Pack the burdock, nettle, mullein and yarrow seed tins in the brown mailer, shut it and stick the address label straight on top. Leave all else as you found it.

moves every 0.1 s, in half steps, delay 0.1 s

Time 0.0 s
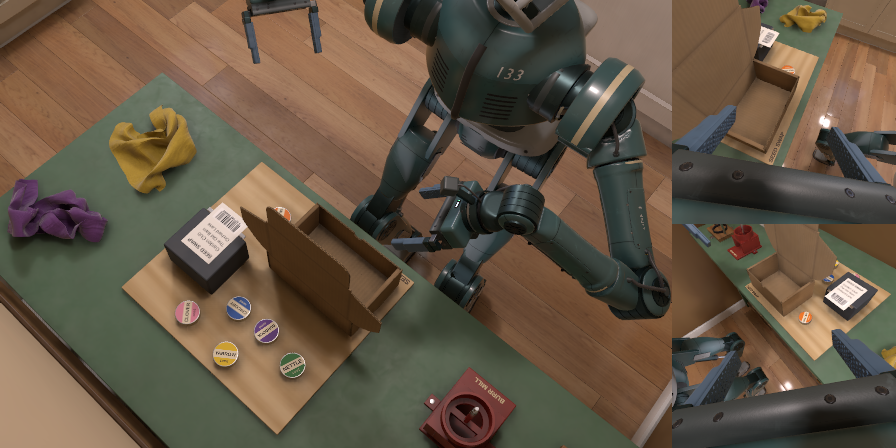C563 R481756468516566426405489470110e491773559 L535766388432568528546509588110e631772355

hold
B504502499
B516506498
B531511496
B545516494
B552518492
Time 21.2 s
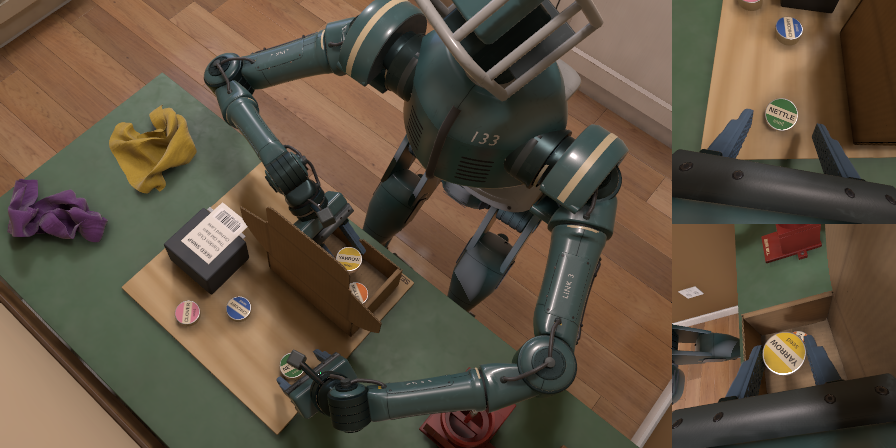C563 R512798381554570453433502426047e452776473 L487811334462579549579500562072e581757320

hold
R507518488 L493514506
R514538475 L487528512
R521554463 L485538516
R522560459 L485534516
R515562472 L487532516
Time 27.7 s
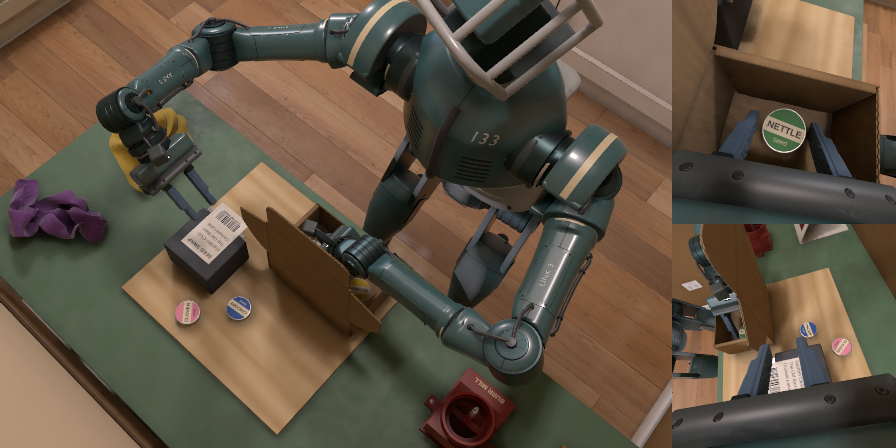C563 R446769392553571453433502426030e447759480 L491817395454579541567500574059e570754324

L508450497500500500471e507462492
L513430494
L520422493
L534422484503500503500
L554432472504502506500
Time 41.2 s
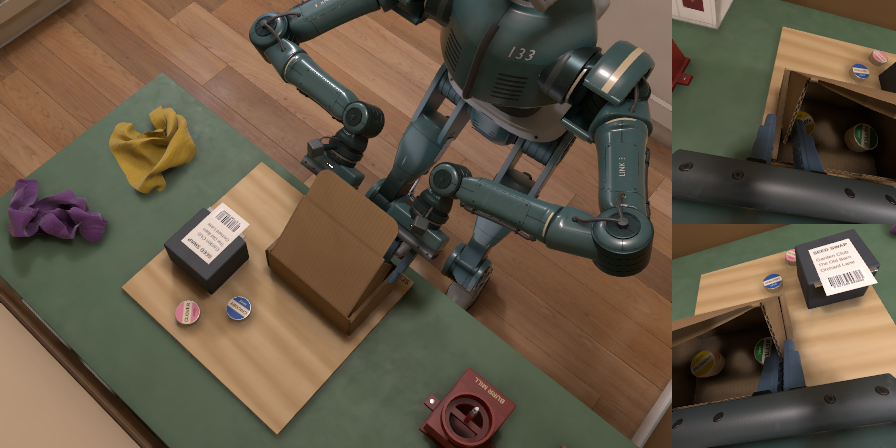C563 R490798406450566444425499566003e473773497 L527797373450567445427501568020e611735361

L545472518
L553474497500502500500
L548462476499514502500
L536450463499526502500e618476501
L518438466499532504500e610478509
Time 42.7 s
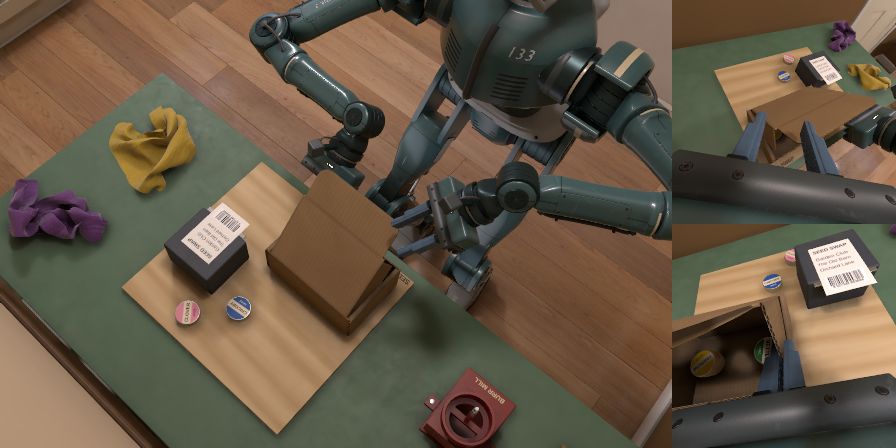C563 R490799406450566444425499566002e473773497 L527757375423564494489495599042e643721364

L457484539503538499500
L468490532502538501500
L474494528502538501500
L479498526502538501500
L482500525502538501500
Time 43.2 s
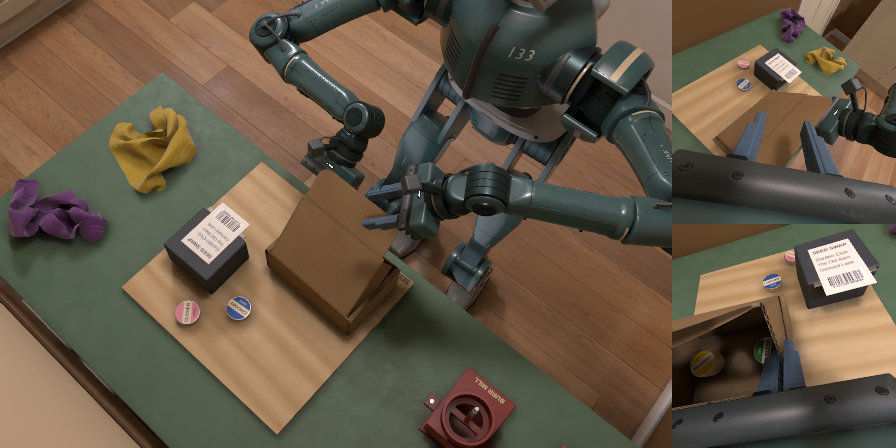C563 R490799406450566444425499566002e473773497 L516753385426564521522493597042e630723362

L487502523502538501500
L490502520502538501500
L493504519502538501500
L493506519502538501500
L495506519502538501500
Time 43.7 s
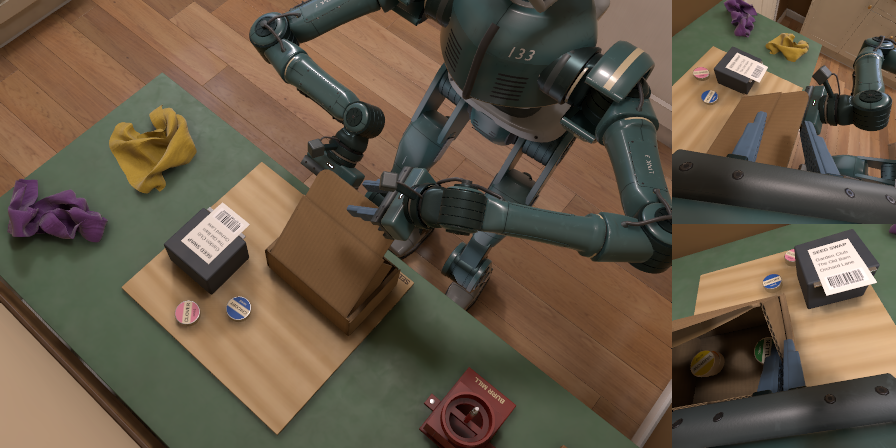C563 R490799406450566444425499566002e473773497 L513753390438563546554492584042e620730361

L495508519500538500500
L497510518500536500500e452512507
L497514518503536499500e453508509
L502522518503530499500
L505534519500524500500
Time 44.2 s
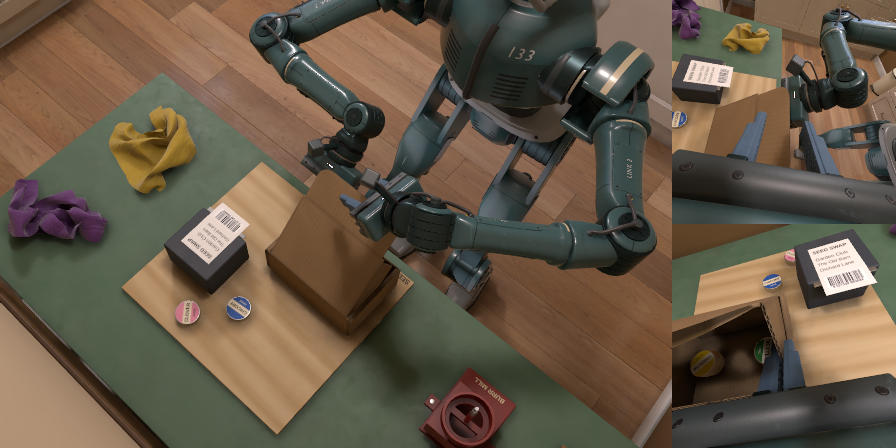C563 R490799406450566444425499566002e473773497 L511755395457563565579490561042e609735362

L512542520500514500500
L513546516
L514542514497500501500
L514536514494500504500
L514532514494500504500
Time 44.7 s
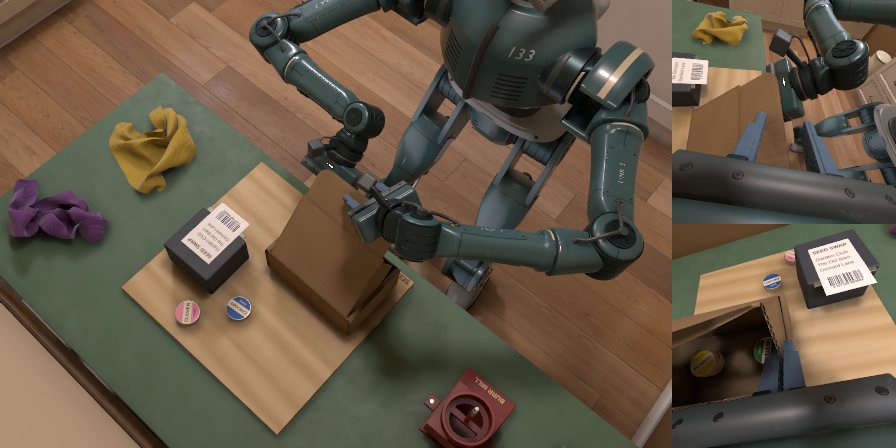C563 R490799406450566444425499566002e473773497 L514766400465563570585491551042e608740362

R497504501503500499518 L512532513496500505500
L509522510497500501500
hold
L500500500
hold
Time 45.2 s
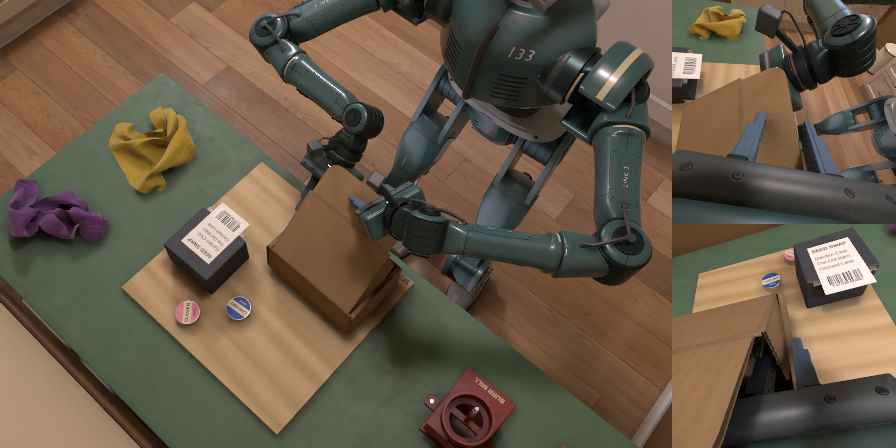C563 R490799406450567444425499566020e473773497 L517771403463564567585495552042e611742361

hold
hold
R514490514
R522478530500500500540
R515474545500500500540
R500474554501500498540
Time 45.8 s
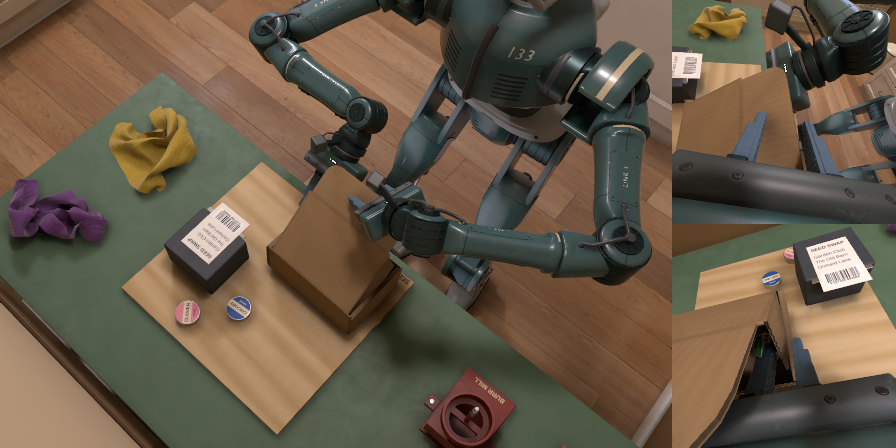C563 R492797409450567445425499566023e473773498 L517771403463564567585495552042e611742361

R498462559501492492540
R507446559501484486540
R528432543504478480540
R544426524505474476500e486456518
R541428499504474474500e488458502
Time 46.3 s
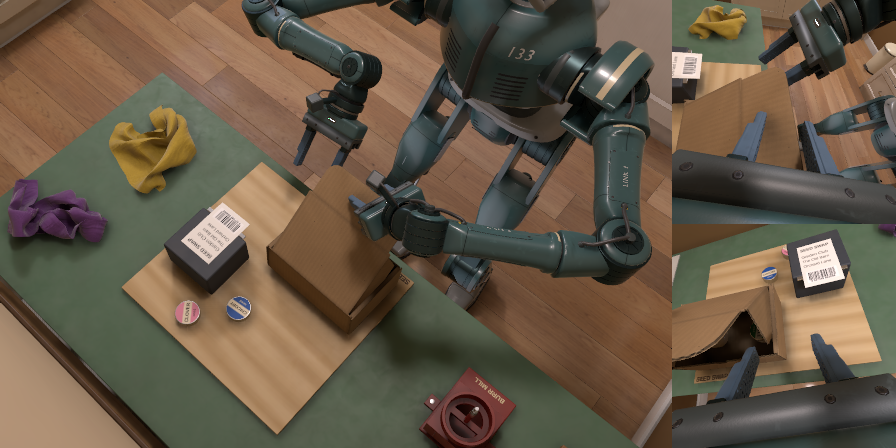C563 R494785423462572441419506559068e469766511 L517771403463564567585495552042e611742361

R526434478500476472500
R502442451497480469500
R485454430497482469500
R474472414497482469500
R470488407497482471500
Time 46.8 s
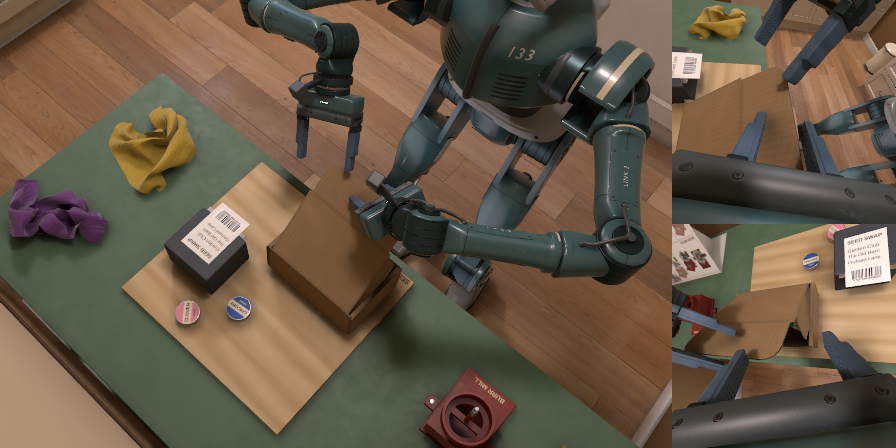C563 R498769415494577437413527542090e468760508 L517771403463564567585495552042e611742361

R471510405496482473500
R477526405497480475500
R483542407497480480500
R488552411497480481500
R490560416497478481500
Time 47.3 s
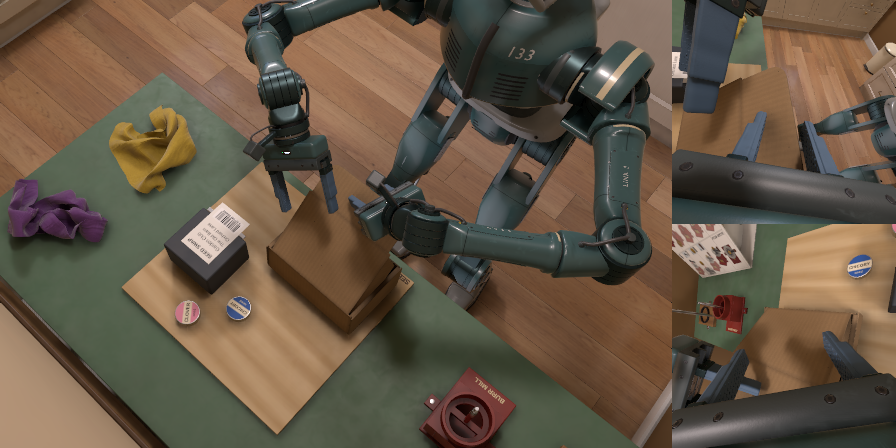C563 R492772391523574437417548526090e472764492 L517771403463564567585495552042e611742361

R493564420498478484500
R497568426497480486500
R500568435499482487500
R504560458500486489500
R507546477500492494500
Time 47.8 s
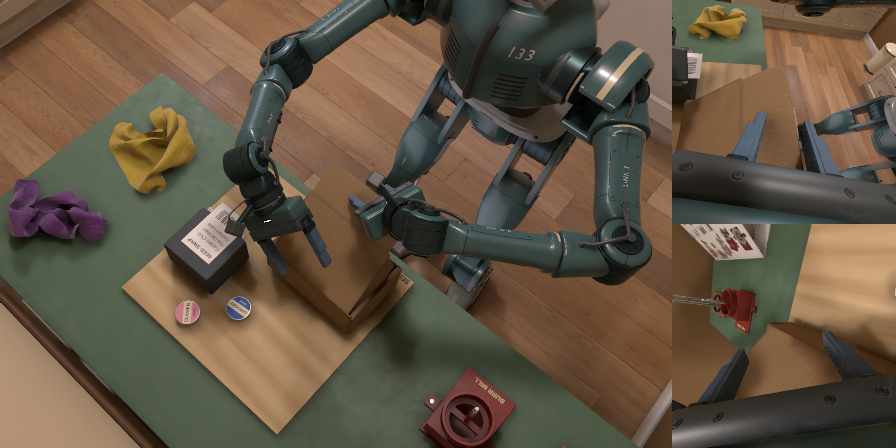C563 R490788371546568442422561510090e481768474 L517771403463564567585495552042e611742361

R506528491
hold
hold
hold
R505514510 L498502499499500502480
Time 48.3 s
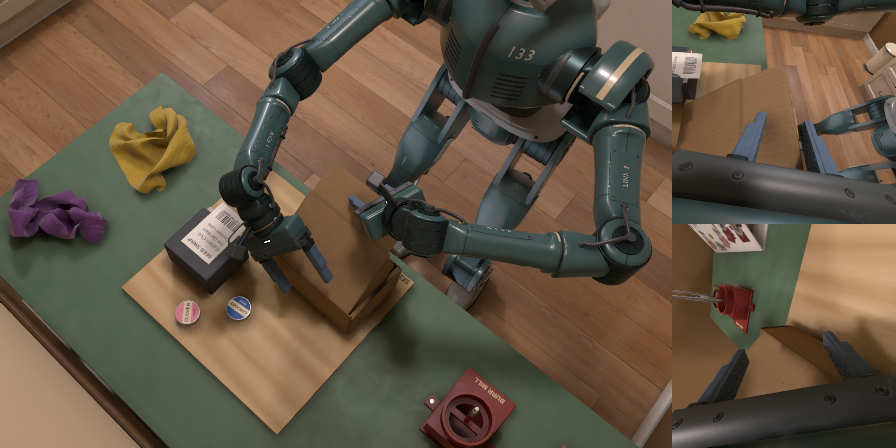C563 R491795368550567444423563507090e485769470 L517771403463564567585495552042e611742361

R512528520502502501500 L498504499499502502500
R512534524503504499500 L498504499497504501500
R511530521 L498504499497504503500
R507520514499500502500 L499514502487502510500
R507512509499498502500 L501526503477500521500
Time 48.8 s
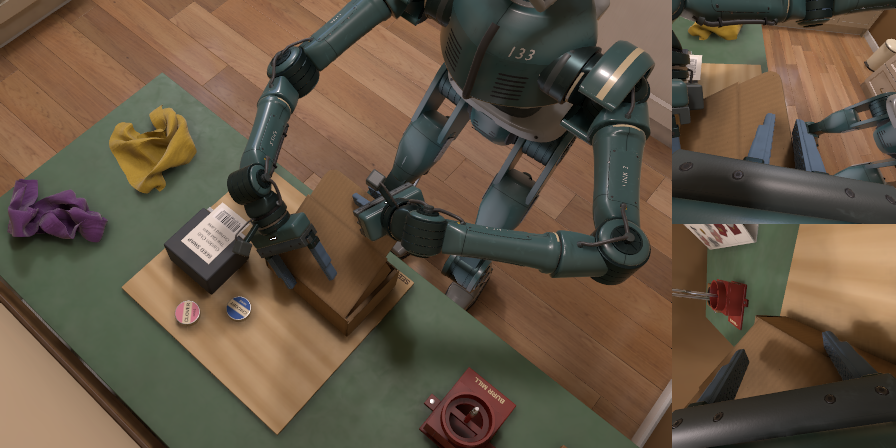C563 R493800372548567443423563509090e483774475 L516772403463564567587497550023e611742361

R507510505499496502500 L502532501472498528500
R507510505500496500500 L501532498473498526500
L498522495483498517500
hold
L491508490
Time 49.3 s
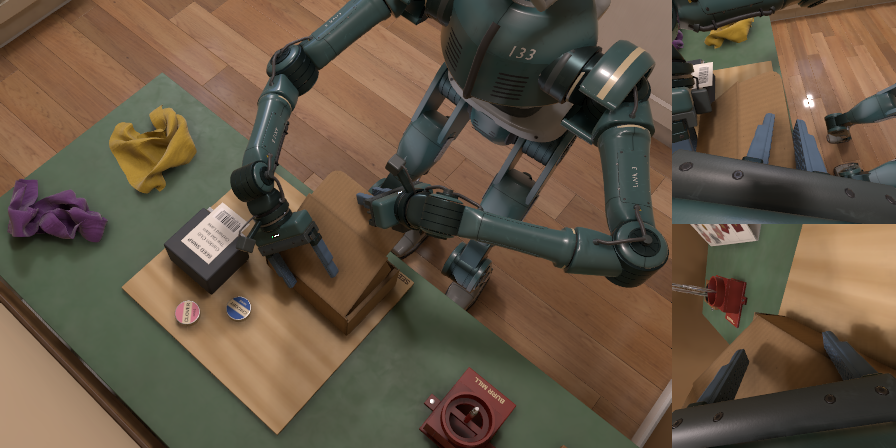C563 R494800373547567442421561505090e483775477 L518777405452568555585522548024e618743360

hold
L493508491497498503500
R505510504503500497500 L492518493487498512500
L493528491474498522500e518494498
R505510504503498497500 L493534491469498529500e527492498
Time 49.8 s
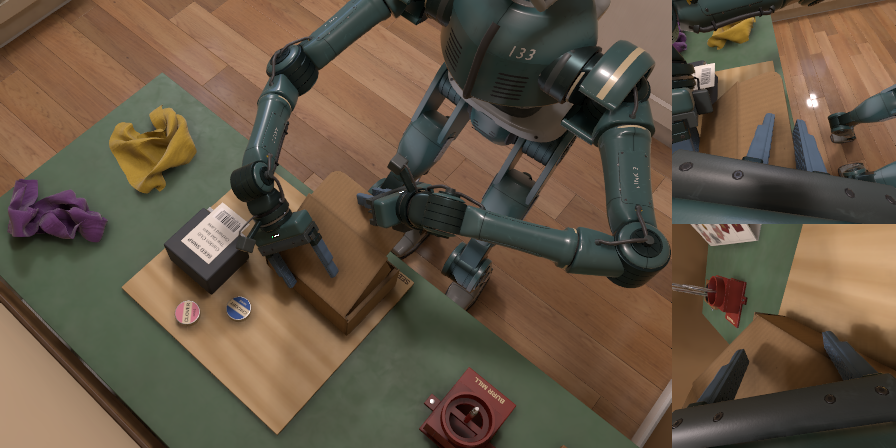C563 R494801373547567442420560505090e483775477 L518778405449568553584526547024e619743359

L491534490469498531500e527496498
L491534490469498529500e515500500
L488532487468496526500e516500498
L488530487468498526500
L490528487470498527500
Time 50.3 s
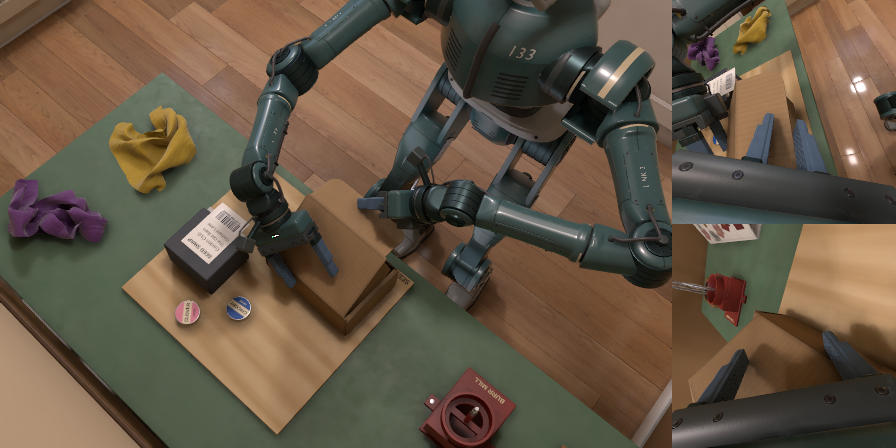C563 R493801373548567443420560504090e483775477 L518784404431564534573559536025e625742359

L490526487471498525500
L491526490473498524508
L490526487483500517500
R506508502501500498500 L491528486
L488526482
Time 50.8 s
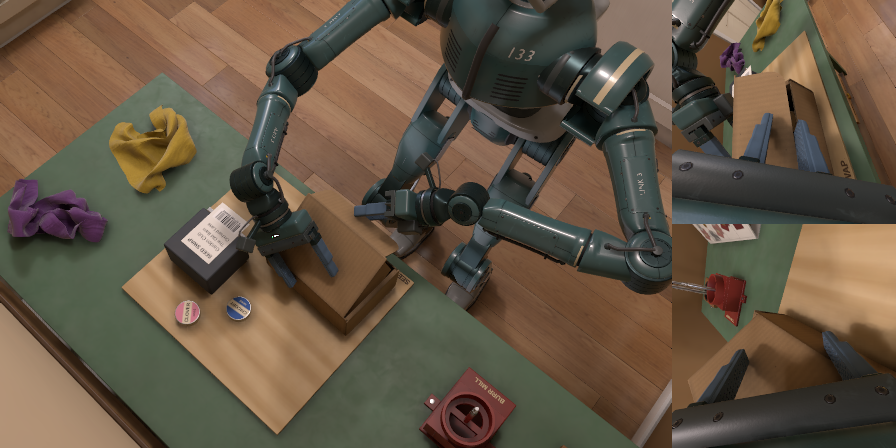C563 R493801373548567443420560504090e482775477 L516791402418554520558579520031e627749359

L484522481
R506508502501498498500 L484518481
R507510505500494500500 L487514484
R507510509495488507500 L491516490
R508512512490482513500 L498518495
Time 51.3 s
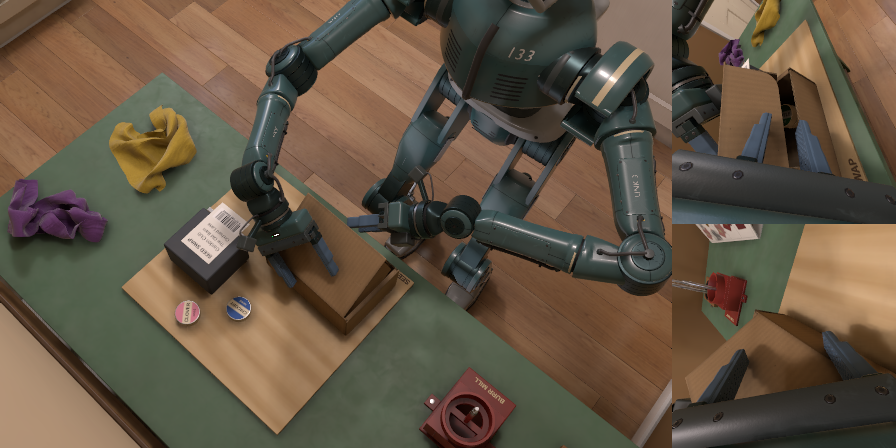C563 R494801373548566443420559502090e482776477 L513795399418554520557580519031e625751359

R507514514489480517500 L501520498
R507516514490482515500 L504520501
R506518513492482516500 L505522504
R506518513492482516500 L505520504
R505518509496486511500 L504512501
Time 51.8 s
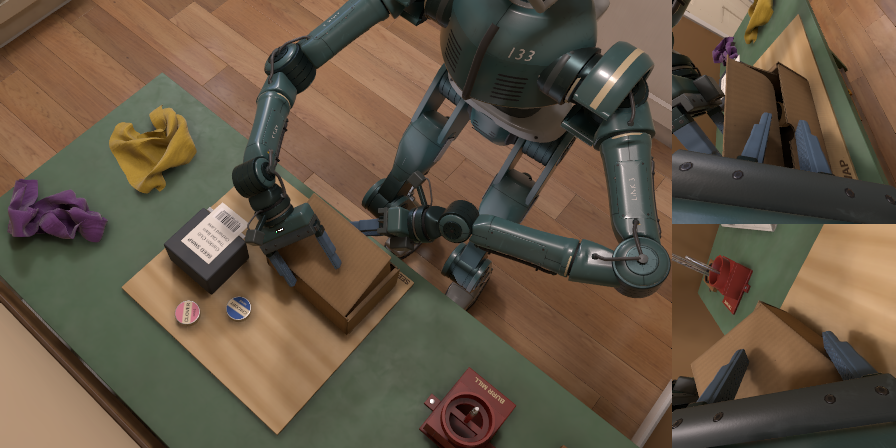C563 R495801376548566442415550485090e482777480 L514802400419555520558579519030e625756360

L501504498
hold
hold
R502518507499494508500 L503498499
R502524512495488513500 L510498502
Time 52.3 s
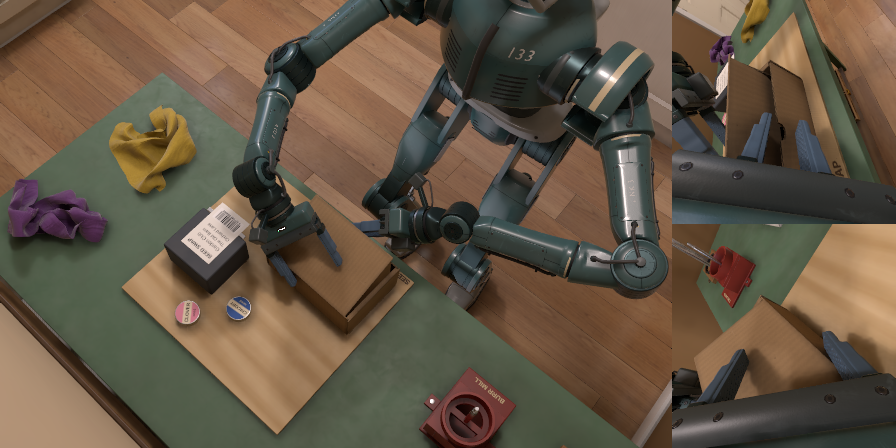C563 R495802376549565443414546479090e482778481 L514804401419555520558579519030e626758360

R503528514492486514500 L524492505
R502526512492484516500 L535484505e534494501
R500526511494484515500 L541474499e543482500
R500516506492486514500 L543468493e548470499
R500516506493488512500 L544462481e551458501
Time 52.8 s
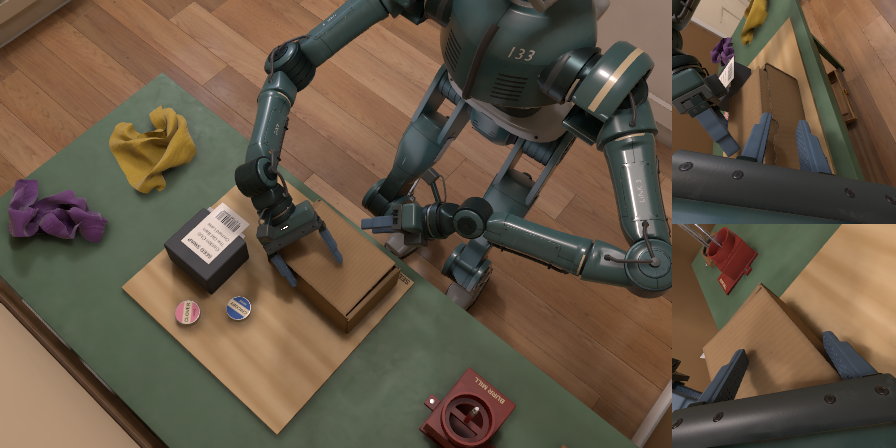C563 R495805379549566443413536466090e481779483 L521801402418554520558580519031e633757360

R500514504492490510500 L541456473
R499510504494492509500 L533458470
R499512504498494506500 L526464472
L514478482
hold
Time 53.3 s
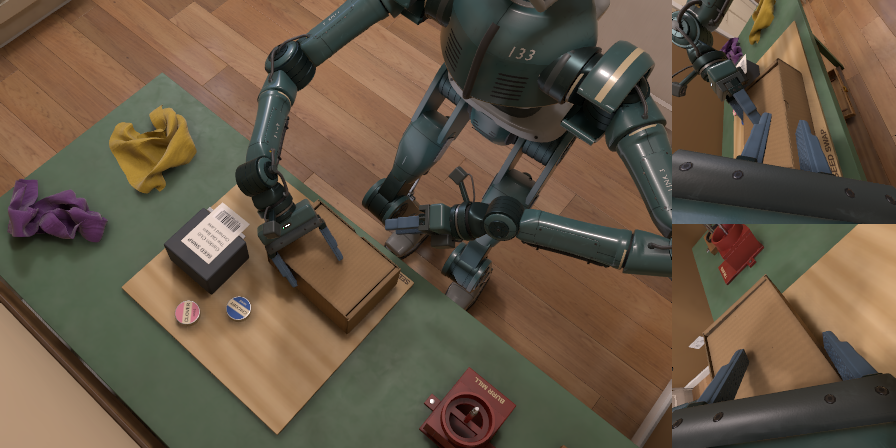C563 R496807380549566443414528458090e481780484 L531791396418554519557580519031e646746361

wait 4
L498502499
hold
hold
hold
R487488499 L497502497503498497505
R475466503500502504460 L496502494509496495500
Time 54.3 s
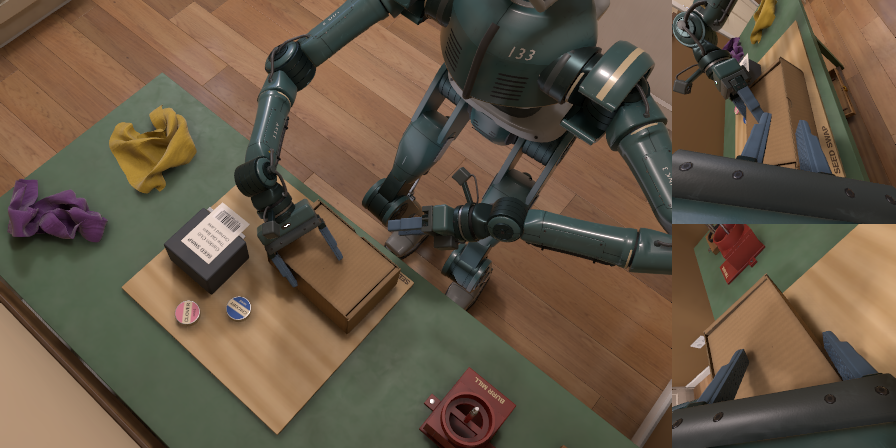C563 R496807380550566443414528457090e481780484 L532790395418554520557580519031e646745361

R463450524501512496460 L495502491512494492500
R460452553503522488460 L495502491515492489500
R459464570502528484460 L493502491518490488500
R464474576502530479460 L492502488520490488500
R467482577503532477467 L491500486520490487500
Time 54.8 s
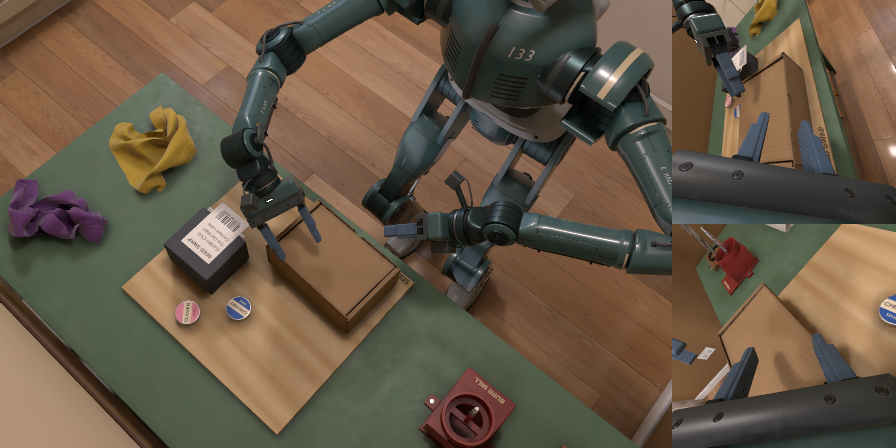C563 R487797389546564438411534470061e476778495 L530790393421558521562572532036e644743361

R468484576503532477500 L491500486520492487500
R469486574503530477500 L491502486520492487500e484490498
R468490569503530477500 L491504484520492487500
R471492564503530477500 L491502484518494488500
R471496557503532477500 L491500484517496490500
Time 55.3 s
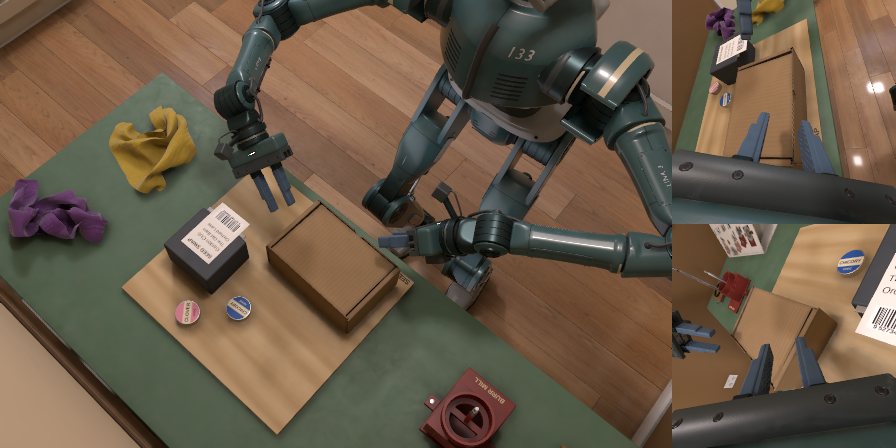C563 R478792409538556427415553496028e474779520 L528791389427563526566556549036e640742360

R472500549503532477500 L493500486512496492500
R475506542503530477500 L495502491509496493500
R477510532503530477500 L497502497
R481512521503532477500
R482512512502532479500e510496530
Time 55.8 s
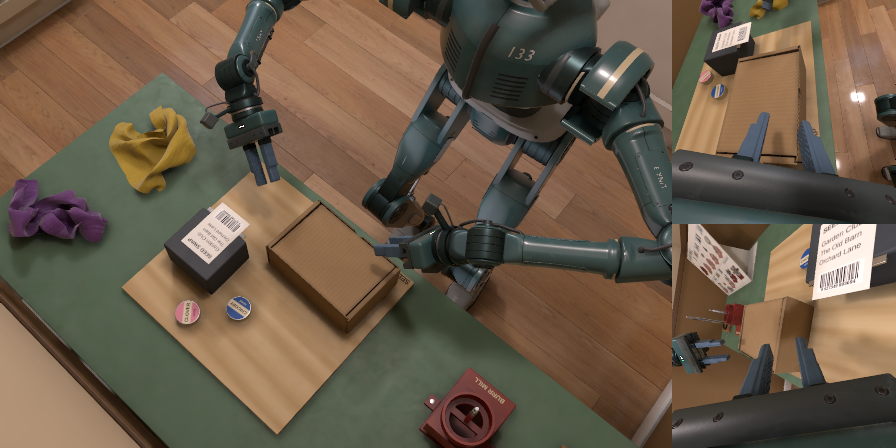C563 R471793421527551418430569520028e476776538 L526791386431565531568546557036e638743360

R484510509502532479500e508496524
R487510506502532479500e506494522
R487510506502534479500
R488510504499534480500
R486510503499534480500
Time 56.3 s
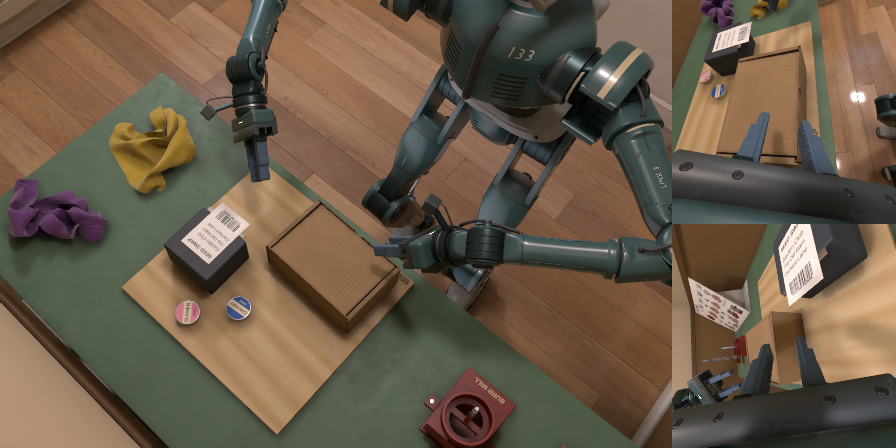C563 R467795424511548413454580538028e478774544 L526791386430565531568546557036e638742360

R487508501497532480500
R487508501497534480500
R487508501497534480500
R488508502495534481500
R487508499493534480500
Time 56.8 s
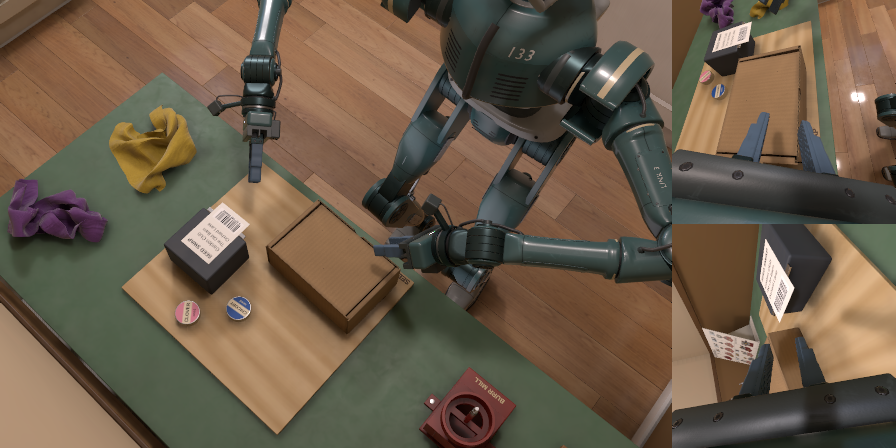C563 R464797424493546411482587546028e480774547 L526791386430565531568546557036e638743360

R487508499493534480500
R486508497493534480500
R486510497492534482500
R485512494492534482500
R483514489491530484500
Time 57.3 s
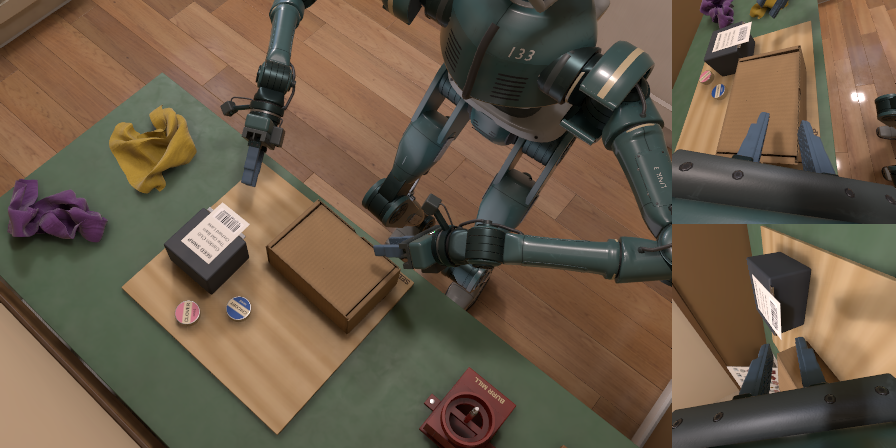C563 R461799424474543413511590541028e485786545 L526791386430565531568546557036e638743360

R483514483493524486500
R485516479494518489500
R489510485
R496502494498504499500
hold
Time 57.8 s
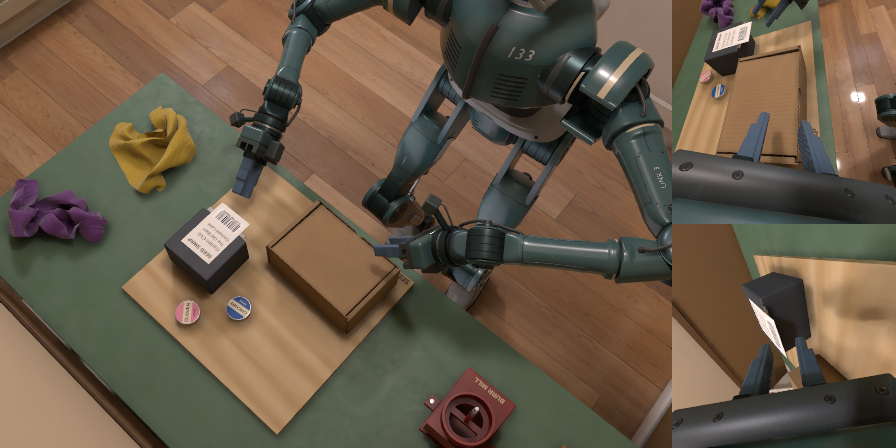C563 R457803420463541417528590532028e492798537 L526791386430565531568546557036e638742360

hold
R496500483
R494502467
R489506461
R488510465
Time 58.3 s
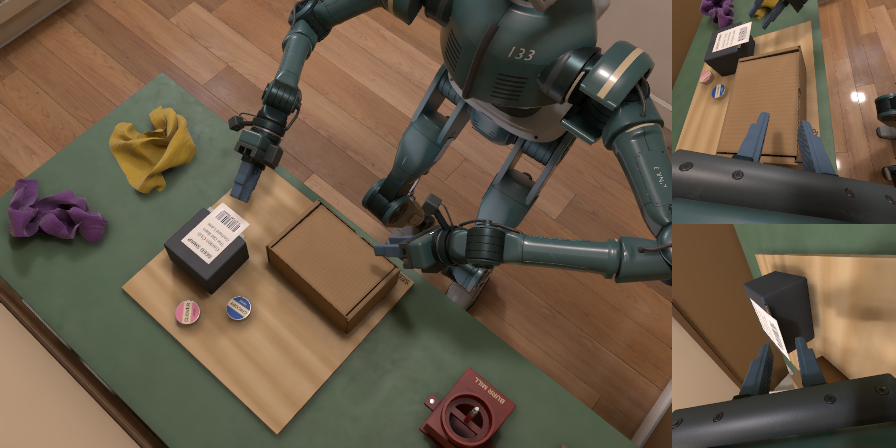C563 R456803417462541417528591532028e492799533 L526791386430565531568546557036e638742360

R488510470
R489512472
R494508483
hold
hold
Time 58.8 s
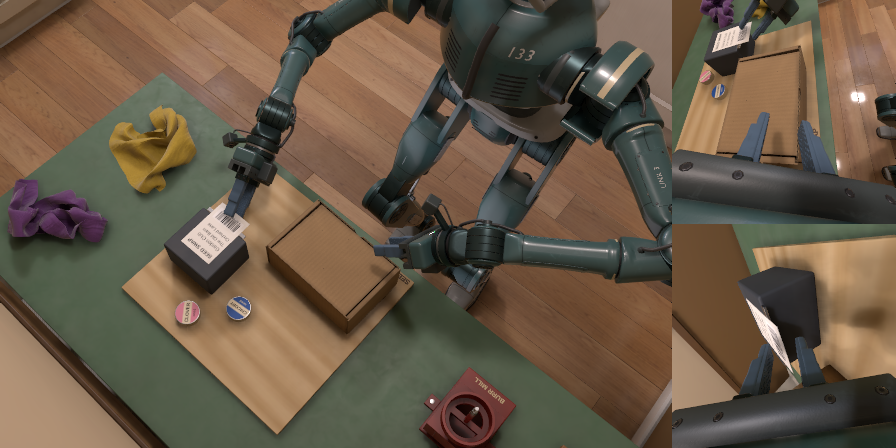C563 R454806409462541417528591532028e492801525 L526791386430565531568546557036e638742360

R499500502500500500472
hold
R500498500
hold
hold
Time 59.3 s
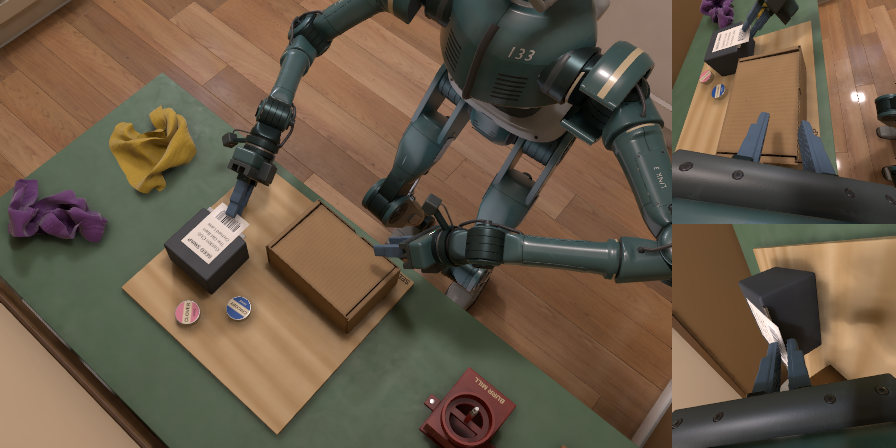C563 R454805409462541417528591532007e492801525 L526791386430565531568546557036e638742360

hold
hold
R502520501
R502516501
R502512501
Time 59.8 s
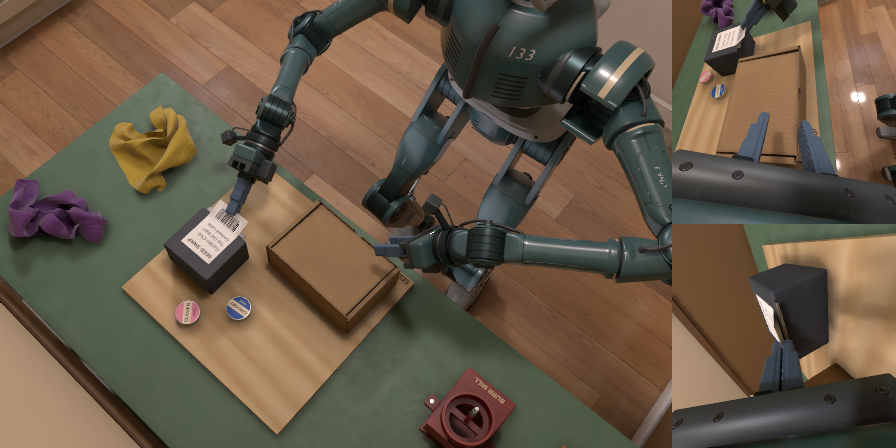C563 R454802409461538416525592530000e491801525 L526791386430565531568546557036e638743360

R501508503
hold
hold
hold
R500486500 L496500494505498498500
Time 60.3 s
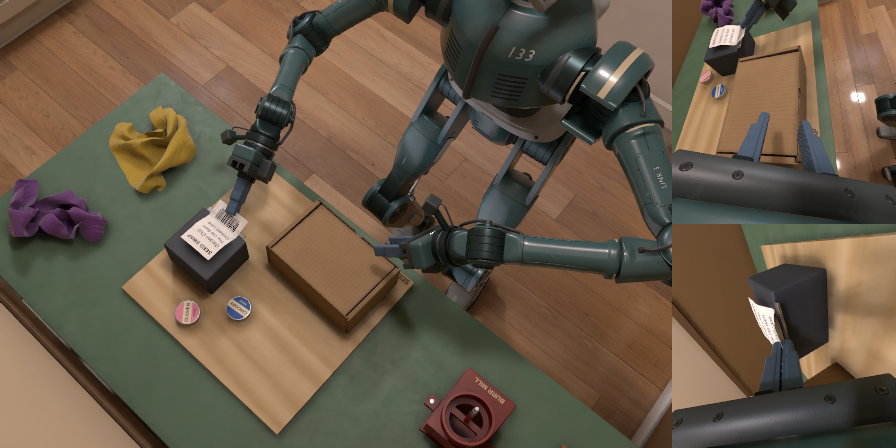C563 R453802409462539416526592531000e491801525 L526791386430565531568546557036e638743360

R499464497 L494500489509496495500
R496444494e474478483 L491500484514496493500
R496442494501498498500 L489500479516494491500
R500442494500490500500 L486500475519492490500
R507444492500482500500 L484498474520490488500
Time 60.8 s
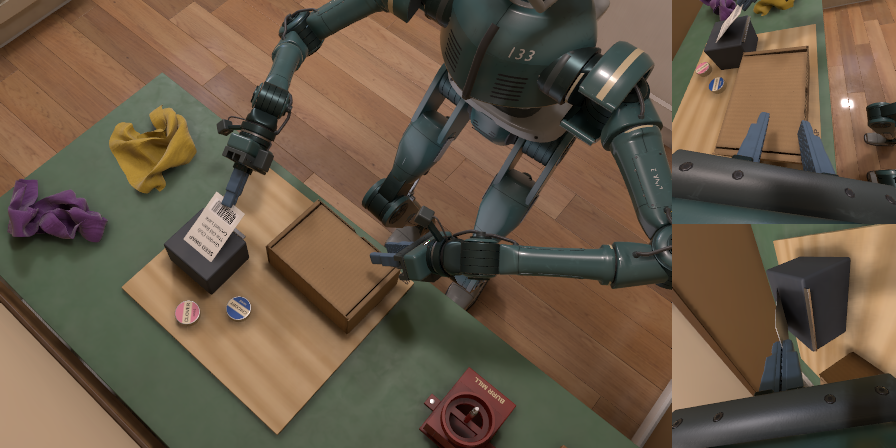C563 R453791408463541417528591532000e487797522 L524791382433565535568536564036e636744359

R516456491499472502500 L485498473520492487500
R521470491499466502500 L483500472520492487500
R520480493499462502500e474460516 L483500472520492487500
R522484494497462503500e478464513 L485500473519492486500
R522488494497462503500 L487498473517492485500
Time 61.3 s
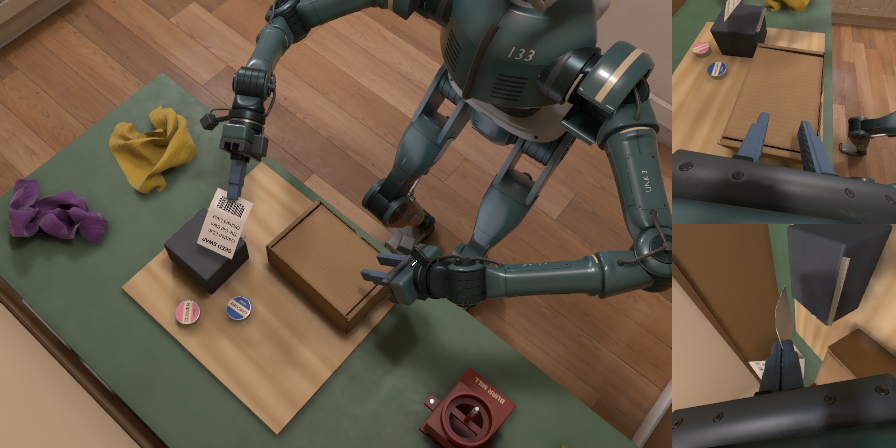C563 R457782406486540409516591538000e480788523 L520791374438566542566515574036e629746359

R524490492497462501500 L489500479514492486500
R524488492497460501500 L491500484510494491500
R526490493497460501500 L494500489509496495500
R529490492497460501500 L496500494
R532490491497462501500 L499500497501500498500
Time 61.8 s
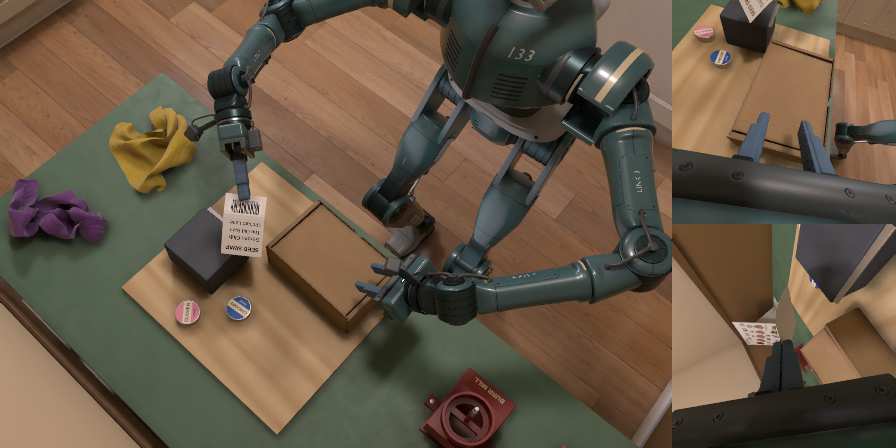C563 R463780404517538409502592539000e477784521 L518790370441567546562500578036e623746359

R539492489497462501500
R544492487500462500500
R556496479502462501500
R567500473504462501500
R569506471504462500500
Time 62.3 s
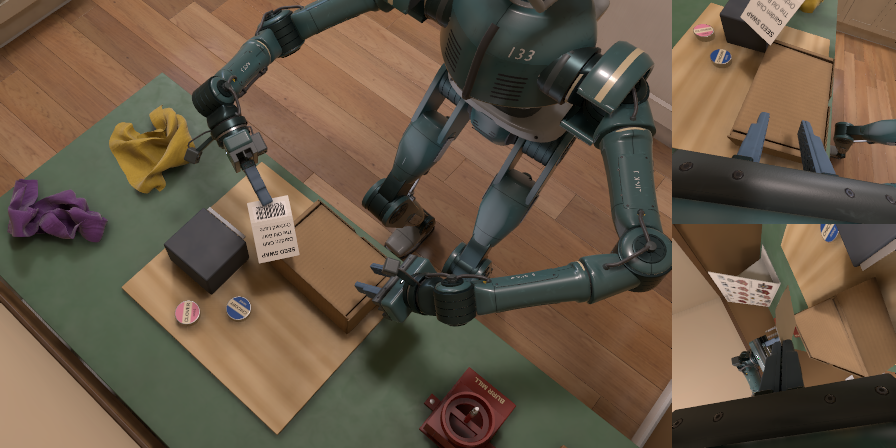C563 R475778400547539421488592538000e476783509 L518790370442567546562500578036e623746359

R562508475503462499500
R556510477502462501500
R554510476502462501500
R554510476502464501500
R550510477503466499500
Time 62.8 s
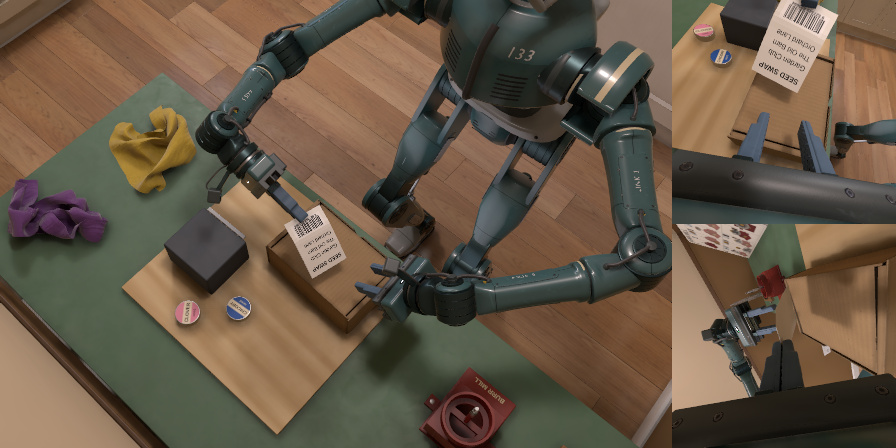C563 R491780393571540443476591534000e478780493 L518790370442567546562500578036e623746359

R542508482501472498500
R531506486500480500500
R517504494
hold
hold
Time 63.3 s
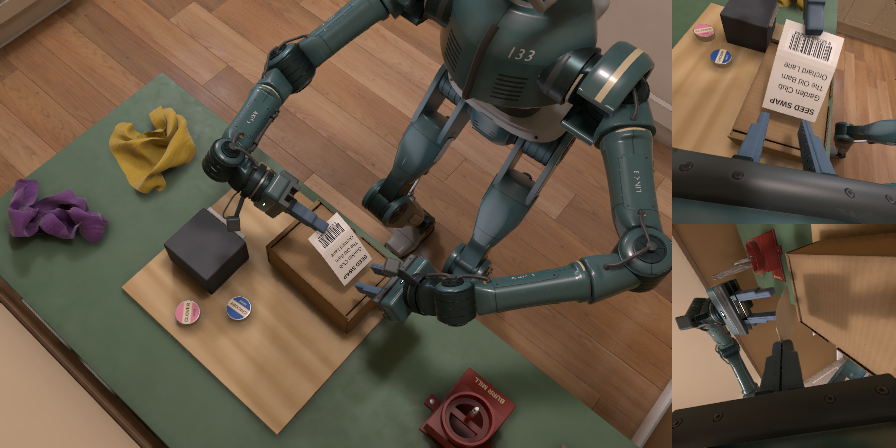C563 R499782389581541457470591529000e481777481 L518790370442567546562500578036e623746359

hold
hold
hold
R499500497
hold
L502500501
